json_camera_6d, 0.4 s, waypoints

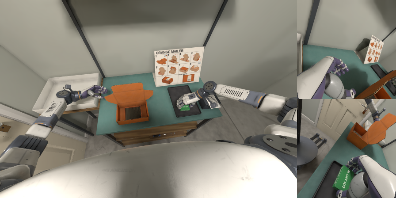R 271 60 738, 0 54 84, -100 7 -4, 64, tips 15 9 124, 21 88 126, 4 88 125, -12 88 122, -28 85 109. L -320 -38 712, 92 31 25, -10 79 -61, 50, tips 15 -14 124, 21 -79 126, 4 -80 125, -12 -80 122, -28 -82 109. Base. Head -9 57. Camera 1569, 0 -54 -84
{"right": {"position": [0.271, 0.060, 0.738], "rotation": [0.086, 0.839, -0.537, -0.996, 0.074, -0.045], "gripper": 0.064, "thumb": [0.015, 0.009, 0.124], "index": [0.021, 0.088, 0.126], "middle": [0.004, 0.088, 0.125], "ring": [-0.012, 0.088, 0.122], "little": [-0.028, 0.085, 0.109]}, "left": {"position": [-0.320, -0.038, 0.712], "rotation": [0.385, -0.535, -0.752, -0.101, 0.786, -0.610], "gripper": 0.050, "thumb": [0.015, -0.014, 0.124], "index": [0.021, -0.079, 0.126], "middle": [0.004, -0.080, 0.125], "ring": [-0.012, -0.080, 0.122], "little": [-0.028, -0.082, 0.109]}, "base": [0.000, 0.000, 0.000], "head": [-0.151, 1.001]}

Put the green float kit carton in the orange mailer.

{"right": {"position": [0.119, 0.061, 0.697], "rotation": [0.107, 0.837, -0.536, -0.994, 0.090, -0.059], "gripper": 0.049, "thumb": [0.016, 0.029, 0.122], "index": [0.021, 0.076, 0.126], "middle": [0.004, 0.080, 0.124], "ring": [-0.012, 0.085, 0.122], "little": [-0.028, 0.085, 0.109]}, "left": {"position": [-0.321, -0.038, 0.713], "rotation": [0.383, -0.536, -0.752, -0.101, 0.785, -0.611], "gripper": 0.050, "thumb": [0.015, -0.014, 0.125], "index": [0.021, -0.079, 0.126], "middle": [0.004, -0.079, 0.125], "ring": [-0.012, -0.080, 0.122], "little": [-0.028, -0.082, 0.109]}, "base": [0.000, 0.000, 0.000], "head": [-0.150, 1.000]}
